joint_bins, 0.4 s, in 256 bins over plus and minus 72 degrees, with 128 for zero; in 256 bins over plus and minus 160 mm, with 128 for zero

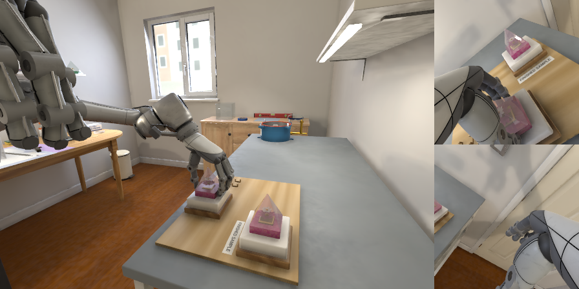R joints 96 39 -53 87 -114 98 -118, 645 -6 303, 0 0 -100, 100 0 0, 104, tips 9 -10 133, 25 112 135, 7 113 135, -11 113 131. L joints 36 68 -36 121 47 -77 57, 633 354 65, -1 0 -100, -100 -5 1, 55, tips 12 -13 134, 25 -84 135, 6 -84 135, -12 -84 131. Torso joints 670. Camera 878 -102 328, -41 87 -27, 91 42 -3

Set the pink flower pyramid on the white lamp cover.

128 128 128 128 128 128 128 255 128 128 128 128 128 128 128 128 128 128 128 128 129 129 129 128 129 127 128 138 128 131 128 128 126 128 128 126 128 128 126 128 128
